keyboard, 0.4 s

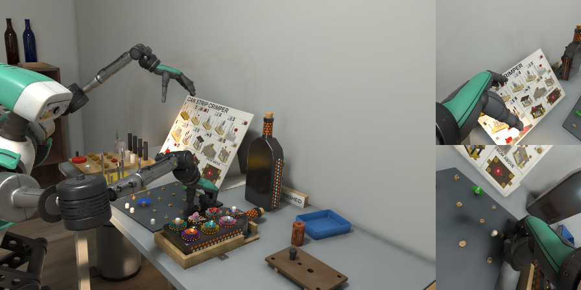R -32 546 1061, 0 100 0, 67 0 74, 2, tips 18 34 106, 18 57 108, 7 44 69, -10 41 61, -21 40 56. L -139 259 1438, 28 93 -23, -92 19 -34, 96, tips 15 12 123, 21 -106 124, 4 -106 125, -13 -107 122, -28 -104 102. Base. Camera 555, 1 30 95, 100 -4 0

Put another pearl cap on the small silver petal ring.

R> d1 r38 s3 x1
